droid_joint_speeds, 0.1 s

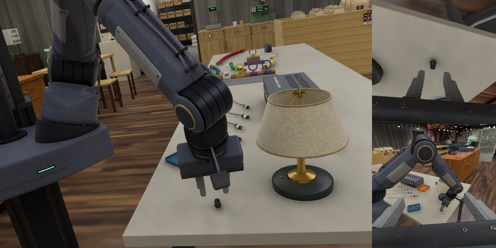R joints -2 4 -6 117 64 75 58, 366 -61 1186, 6 98 -17, 100 -6 5, 110. L joints -13 59 -41 86 -2 58 141, 446 335 810, -37 21 -91, -49 -87 0, 34. Torso joints 514. Camera 916 58 1141, -84 43 -33, 49 86 -15

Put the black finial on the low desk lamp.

[0.00, 0.00, 0.00, 0.00, 0.00, 0.00, 0.00, 0.00, 0.02, 0.03, 0.01, -0.02, 0.01, -0.01, 0.00, 0.69, 0.000]
